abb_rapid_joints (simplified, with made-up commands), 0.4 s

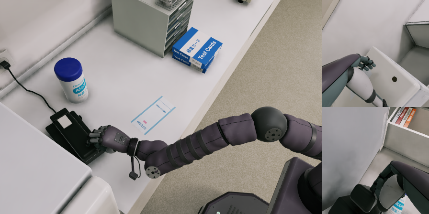R joints -25 75 8 65 12 -47 -30, 833 202 957, 76 31 -57, 56 14 82, 0, tips 21 46 90, 16 41 140, 6 35 80, -9 32 71, -22 32 63. L joints 3 -27 10 141 61 -54 10, 469 370 1261, 98 6 -19, 3 -98 -17, 114, tips 15 24 137, 21 -109 141, 4 -109 141, -13 -110 136, -28 -111 118. Torso joints 534. Camera 493 388 1791, 22 -48 -85, -83 -55 9
T_ROB_R: MoveAbsJ [-25.1,75.3,8.0,64.7,11.8,-47.1,-30.1], v10, fine, tool0;
T_ROB_R: g_MoveTo 0.0;
T_ROB_R: Set_thumb [21.1,46.4,89.7];
T_ROB_R: Set_index [15.8,41.2,140.0];
T_ROB_R: Set_middle [6.4,35.3,79.9];
T_ROB_R: Set_ring [-8.8,31.7,70.6];
T_ROB_R: Set_little [-22.1,31.5,62.8];
T_ROB_L: MoveAbsJ [3.0,-27.2,10.4,140.9,61.1,-54.3,9.8], v10, fine, tool0;
T_ROB_L: g_MoveTo 114.2;
T_ROB_L: Set_thumb [15.0,24.4,137.4];
T_ROB_L: Set_index [21.1,-109.3,140.6];
T_ROB_L: Set_middle [4.0,-109.3,140.5];
T_ROB_L: Set_ring [-12.6,-110.0,135.9];
T_ROB_L: Set_little [-28.0,-111.1,118.1];
Set_torso [534.4];

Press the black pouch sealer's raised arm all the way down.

T_ROB_R: MoveAbsJ [-26.7,67.4,7.6,67.9,16.6,-42.6,-33.5], v150, fine, tool0;
T_ROB_R: Set_thumb [22.1,46.4,88.7];
T_ROB_R: Set_index [18.3,29.4,134.8];
T_ROB_R: Set_middle [6.2,35.0,80.2];
T_ROB_R: Set_ring [-8.8,31.7,70.5];
T_ROB_R: Set_little [-22.3,31.4,62.6];
T_ROB_L: MoveAbsJ [3.0,-27.3,10.5,141.0,61.2,-54.3,9.7], v10, fine, tool0;
